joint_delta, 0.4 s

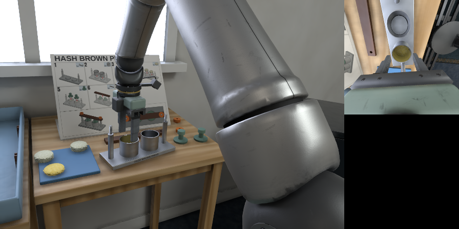R joints -7 39 -11 92 10 50 70, 606 -15 86, 0 0 -100, -98 -19 0, 62. Torso joints 473. Base. Camera -62 213 421, 82 -46 -36, -46 -88 8

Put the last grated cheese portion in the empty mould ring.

R414489481503511510638500
